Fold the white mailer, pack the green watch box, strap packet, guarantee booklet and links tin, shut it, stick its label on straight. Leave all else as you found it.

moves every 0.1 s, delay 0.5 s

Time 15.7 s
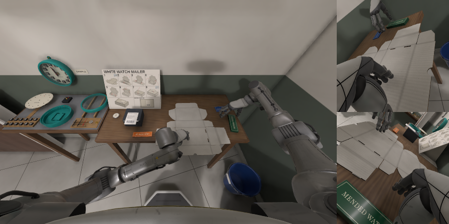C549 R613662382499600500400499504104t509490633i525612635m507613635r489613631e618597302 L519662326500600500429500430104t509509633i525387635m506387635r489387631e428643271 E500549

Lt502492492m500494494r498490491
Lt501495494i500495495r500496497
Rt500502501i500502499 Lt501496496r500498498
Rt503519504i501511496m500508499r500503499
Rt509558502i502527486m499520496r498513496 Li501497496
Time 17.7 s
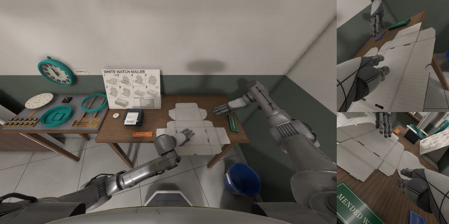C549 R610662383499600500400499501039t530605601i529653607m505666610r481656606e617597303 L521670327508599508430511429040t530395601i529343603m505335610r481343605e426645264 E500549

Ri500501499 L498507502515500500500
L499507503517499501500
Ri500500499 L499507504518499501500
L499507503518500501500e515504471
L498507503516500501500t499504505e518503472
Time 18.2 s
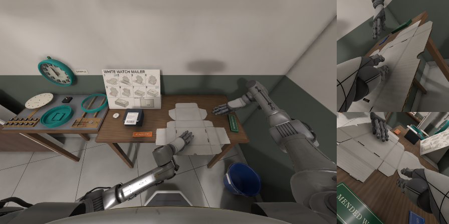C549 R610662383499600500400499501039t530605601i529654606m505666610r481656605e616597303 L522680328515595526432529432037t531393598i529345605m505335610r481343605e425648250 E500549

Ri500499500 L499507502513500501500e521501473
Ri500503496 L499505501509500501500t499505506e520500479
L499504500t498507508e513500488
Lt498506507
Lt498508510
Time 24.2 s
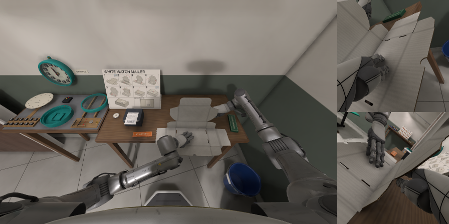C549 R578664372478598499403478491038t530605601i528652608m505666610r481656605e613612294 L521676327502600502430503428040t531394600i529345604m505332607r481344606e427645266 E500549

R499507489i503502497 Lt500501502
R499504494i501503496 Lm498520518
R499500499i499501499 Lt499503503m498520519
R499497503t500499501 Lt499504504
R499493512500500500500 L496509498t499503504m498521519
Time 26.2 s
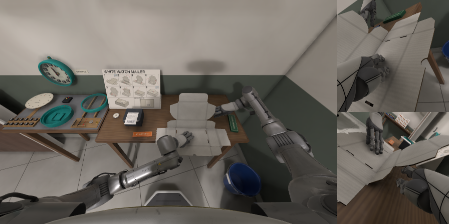C549 R597664379486599500401486502040t530604601i529655604m505666610r481656605e615606297 L521676327502600503430503429040t530396601i529345605m505333609r481344606e427645266 E500549

R505499457500498501500
R496500456500498501500
R485502462 Lt500502502
R475504470 Lm498525521
R464505480499500499500
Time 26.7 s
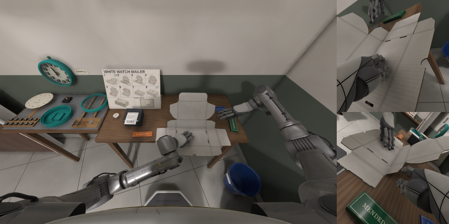C549 R614660369497600500400497502040t530604601i529655604m505666610r481656605e626601290 L521675327502600503430503429040t530396602i529345605m505334609r481344606e427645266 E500549

R456507486499501497500
R451509491499501497500
R450510494500501497500 Lt500501501
R455513496500501498500 Lm498526521
R462516497500501499500
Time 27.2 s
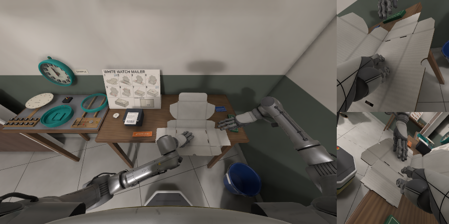C549 R606662350498600501400498500040t530604601i529655604m505666610r481656605e634607268 L521675327502600503430503429040t530396601i529345605m504334609r481344606e427645266 E500549

R472519498
R482519499
R491517499 Lm499526522
R496515499 Lt500500501
R499513499 Lt500499500
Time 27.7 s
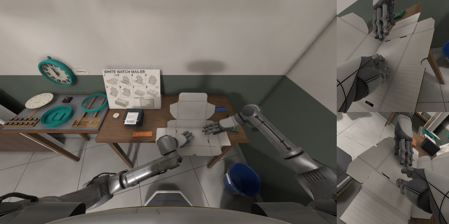C549 R584668347503600500400503502040t530604601i529655604m505666610r481656605e629615266 L521675327502600503430503429040t530396601i529345605m504334609r481344606e427645266 E500549

R499511499r500499502
Ri499499501r500499502 Lt500501501
Lt500500501m499527522
Ri499498502m499495506r500498502
Rt499497504m499494507
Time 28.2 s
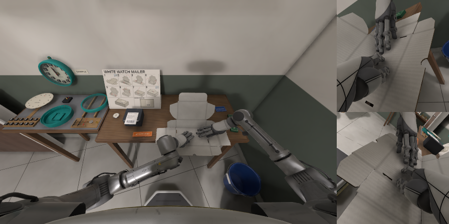C549 R579675347501600500400501502041t531605600i529656604m505669605r481657604e625619267 L521676327502600503430503429040t530396601i529345605m504334609r481344606e427645267 E500549

Rt499496505i499498503m499494508r500498502 L496509498m499527522
L496502499t500499500
Rm499493508r500498502 L497494499494500505500e505495516
Rm499491510 L497487496m499526521
Ri499499501m499490511r500498503 L497484490m500523517
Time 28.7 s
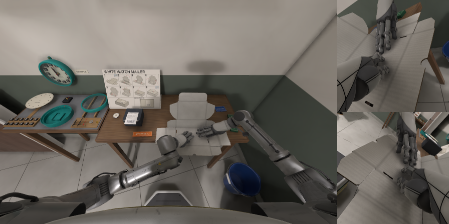C549 R579676347498600501400498502040t531607598i529656603m505669605r481657604e624619267 L521676327502600503430503429040t530396601i529345605m504334609r481344606e427645267 E500549

Rt499495506 L500487479496497503500m501514510
L504491468497495502500m501506504
Rt499494506i499498502m499490511r500499501 L507495457499492501500m501498499
Rm499489512r500498502 L509498451500490500500m501484489
Rt498494507i499499501r500498501 L510501448500490500500m501482485
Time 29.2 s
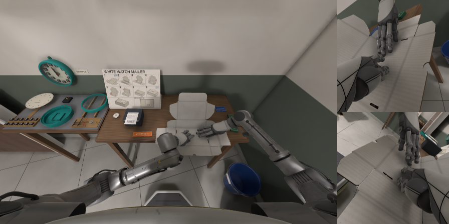C549 R579676347497600501400497501039t531606599i529655604m505669606r481656605e625619266 L521671326500600501430501429032t531395601i529345605m503348623r481344606e427644269 E500549

Rm499488513r500499501 L511502448500490500500m500482484e516507458
Rt498494507m499488513 L511504451500490500500m500490489e515504461
Rt499495506m499488513r500499501 L511507455500490500500m500494494e513503462
Rt498494506m499487514r500500501 L512513464500493500500
L513519475500495500500
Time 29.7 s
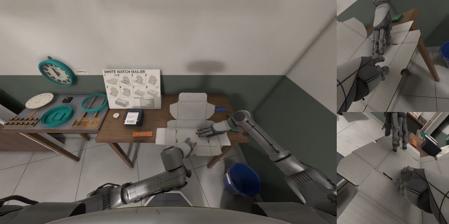C549 R579676347497600501400497502040t531605600i529654605m505668607r481656606e625619266 L524668307500600499439499420032t531395601i529345605m505348624r481344606e433648257 E500549

L514521490
Rt498493508r500497503 L515520502
R501508499t498492509r500499500 L514512513500502500500
Ri501500500r500497503 L512502518
Rt498493508m499486514r500501499 L509491518500502499500
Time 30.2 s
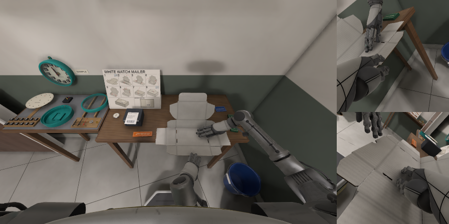C549 R578676347497600501400497502040t531605600i528654605m505668608r481656606e625619267 L530672285500600500453500412039t531395601i529345605m505334610r481344606e439650237 E500549

Rr500501499 L506482517500502499500e509499518
Rt498493508i500501499r500501498 L503476518m498497497
Rm503486514 L501474519m498497496r501496495
Rm504486514 L501476522m497497496r501493492
Rt498494507 L501481525m497497496r500492491e507497527
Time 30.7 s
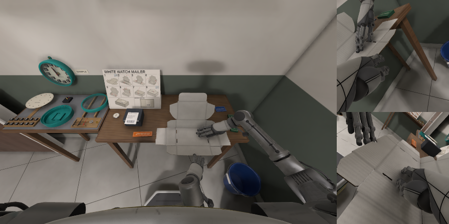C549 R578676348496600501400496502041t530604601i529654605m504667609r481655607e625619267 L537678288499600500453500412038t531395601i529345605m506337613r480346608e445650238 E500549

Rt498494506m505486513 L500489527m498495494r500493493e500495536
Rt499495506m506485514 L499495527r499492492e498495533
Rt499495505m507485514 L499500524r499492491e499496522
Rt499495506 L500502520m499496495
Rt499498502m508485514 L499502513r497494491
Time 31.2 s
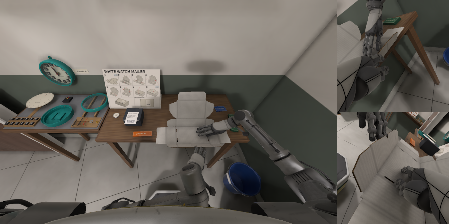C549 R579676348496600501400496503041t530603602i529655604m500666609r481656605e625619267 L539668297500600500452500413038t531395601i529345605m505337612r482349611e450649245 E500549

Rt499496505m509484515 L498502507r498498497
Rt499497504 L498500500m498497497r499500500
Rt499498503m510484516 L498498493r500501501
Rt500499501m510483516 L498497485r500501501
Rt500501499m511483516 L498499477m498499499r500505504
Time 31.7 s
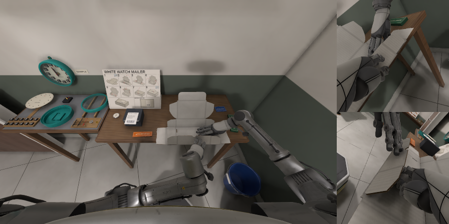C549 R579676348496600501400496503041t530604601i529655604m500666609r481656605e625619266 L539667308500600500451500413039t531395601i529345605m505335610r482342605e450648258 E500549

Rt500501498m512482517 L494501472m498499499r500500499
Rt500500499m512482517 L489504471m498500500r500500499
Rt500500501m512481518 L483504475r500495494e483503484
Rm512481518 L479505480m501501501e478502488
Rm512480518 L479503487m502502502
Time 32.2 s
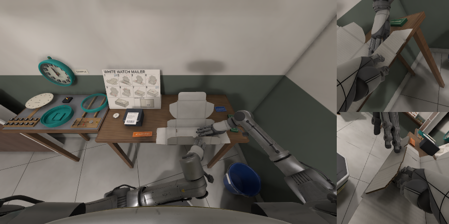C549 R579676348496600501400496504040t531605600i529655604m501667608r481656605e624619266 L539666304500600501451501413041t531395601i529345605m505331606r481345608e449648256 E500549

Rt500499501m513480518 L484501492m502502503
Rt500499502m513479518 L491500497m501502503
Lm500502502
Rm512479518 L499500499m500500499
Rm512479518 Lm500499499
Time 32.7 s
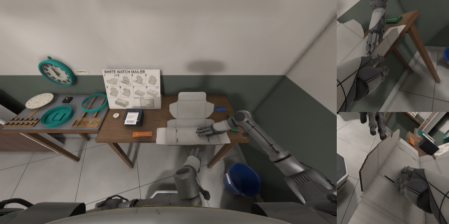C549 R579676348496600501400496504039t531606600i529655604m503667608r481656605e625620266 L531668292500600500451501413040t531395601i529345605m504332607r482347610e440650246 E500549

Rt500498502m512479519 L498500500m500500499
Rm513479519 L482502503500503500500m500501502
Rm513478519 L463505506500507500500
L450507508500509500500e441492507
L448507508500509500500m500500499e438487508
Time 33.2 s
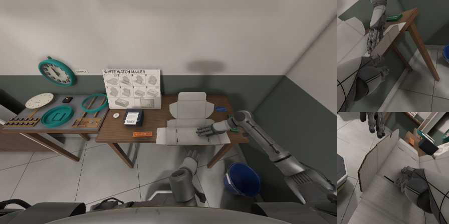C549 R579676348496600501400496505039t531605600i529655604m504667609r481656605e625620265 L529669291500600500451500413039t531395601i529345605m505334609r482347610e438650245 E500549

Rm513477519 L450506509500509500500m500498498e439483508
L453505512500509500500e442479510
Rt500499502 L459502516500510500500m500498498
L465498519499510500500m500498497
L471494524499511500500
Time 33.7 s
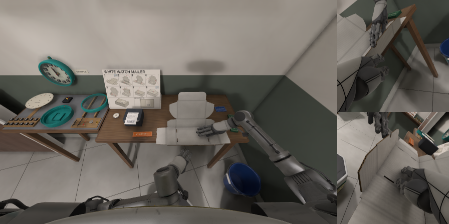C549 R579676348496600501400496505040t530605601i529655604m504666609r481656605e625620265 L511671294500600500442500419039t531395601i529345605m505334610r482347610e417647247 E500549

Rt500499501m513478519 L477492528500512500500m500500499
L482491531500514500500m500502502r499496495
Rt500500499 L486491533500516500500m499501501r498496494
Rt500498502 L492491535500517500500
L498492536500518499500m497498498r499497496
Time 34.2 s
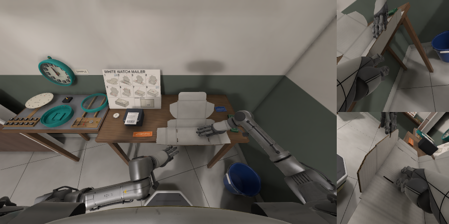C549 R579676348496600501400496505040t530605601i529655604m505666610r481656605e625620265 L491672303500600500428500431040t531395601i529345605m505333609r482347610e392634256 E500549

Rt500500501m512478519 L504493535500520499500m497497497r500501500
Rt500501500 L510495534500521499500
Rm512478518 L516497532500520500500m499497496r500496495
Rt500499501 L521499528500520500500r500494493
Rt500500501 L523501522500519499500m500499499
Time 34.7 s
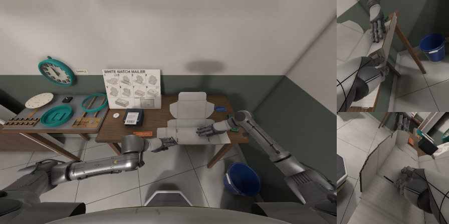C549 R579676348496600501400496505040t530604601i529655604m505666610r481656605e625620265 L485668320500600500410499455038t531395601i529345605m506337612r481346609e381617278 E500549

Rm512477518 L523503516500517499500i500499499m501501501
L520504508500514500500r500501500e524486528
Rt500499501 L516504502500510500500i500499499e519491520
Rm512477519 L507502498500504500500i501499499
Rm512476520 L498499496500498500500r499495493
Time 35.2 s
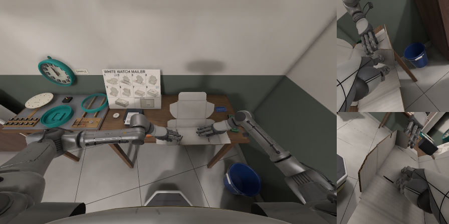C549 R579676347496600501400496505040t530605601i529655604m505666610r481656605e625620265 L492667334500600500401500488039t531395601i529346606m504333608r481346609e385604299 E500549

L486496492500491500500
Rt500499501m510476520 L476494489500485500500
L470493489500483500500
L467493492500484501500
L467493503500490501500
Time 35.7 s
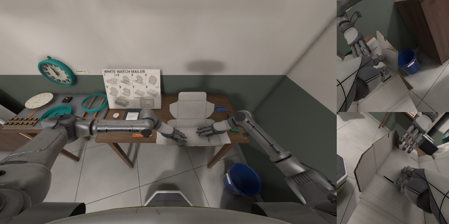C549 R579676347496600501400496505040t531605601i529655604m506666609r481656605e625620265 L499668337500600500400500504039t531395601i529345604m505335610r482350613e394598310 E500549

Rm509477520 L469492516500498502500
L471491529500505503500
L472491537500509503500
L475490542499510503500
Rt500501500m508476520 L479490545499508504500
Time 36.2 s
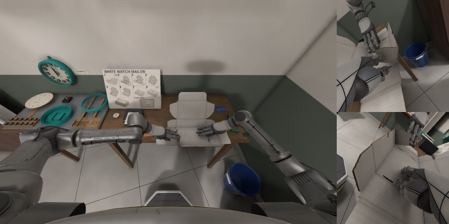C549 R579676347496600501400496505040t530604601i529655604m506666610r481656605e625620265 L486665333500600500402500480039t531395601i529344604m505335610r481347610e383601299 E500549

L487491546499506505500
L493493547500504505500
Rt500499501m507476520 L500496545500502505500
Rt500500501 L506501539500500505500
L512509526500499504500
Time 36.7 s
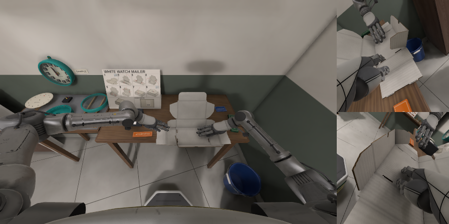C549 R579676347496600501400496504040t530604601i529655604m506666610r481656605e625620265 L472661350495600500401495491039t531395601i529344604m505335610r481347610e378585304 E500549

L517516511
Rt500499501m506476520 L517518495
L516517483501499498500
L512511473501498496500
L508505468501498494500i500501501
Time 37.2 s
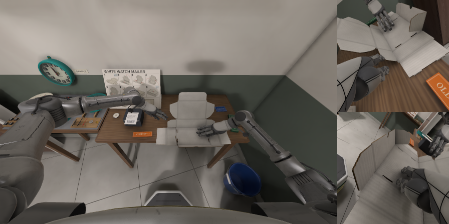C549 R579676347496600501400496504040t530605601i529655604m506666610r481656605e625619265 L471660374487599498401487496039t531395601i529344604m505335610r481347610e393580318 E500549

Rt500499500m506476519 L508499465501497493500
L510496465501497493500e482508483
Rt500500499 L515495468501497494500e488509486
Rm505477519 L519496471500497496500i502499499e496512490
Rt500501499m505476520 L525499477500497497500e505516495
